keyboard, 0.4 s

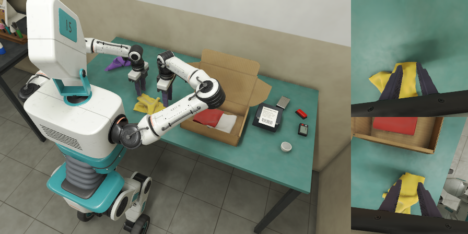R -34 899 836, 0 100 0, -34 0 -94, 40. L -187 979 986, 0 100 0, 44 0 90, 36. Base. Camera 1018, 0 77 63, 100 -1 0

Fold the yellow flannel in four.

L> d6 f16 s6 e8 x6
